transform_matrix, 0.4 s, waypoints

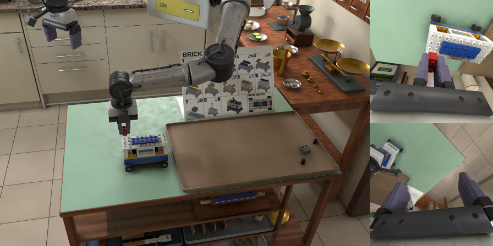R 593 -140 437, 0 0 -100, 0 -100 0, 94. L 607 87 172, 1 1 -100, -65 76 0, 14. Base. Camera 1385 711 958, -71 -36 -61, -47 88 4
right matrix: 1.000 0.000 0.001 0.593 0.000 -1.000 -0.001 -0.140 0.001 0.001 -1.000 0.437; gripper: 0.094
left matrix: -0.758 -0.652 0.009 0.607 -0.652 0.758 0.009 0.087 -0.013 0.001 -1.000 0.172; gripper: 0.014
base: 0.000 0.000 0.000

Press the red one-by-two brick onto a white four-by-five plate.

right matrix: 1.000 0.000 0.000 0.593 0.000 -1.000 -0.001 -0.140 0.000 0.001 -1.000 0.437
left matrix: -0.759 -0.651 0.011 0.607 -0.651 0.759 0.008 0.085 -0.014 -0.001 -1.000 0.135; gripper: 0.000
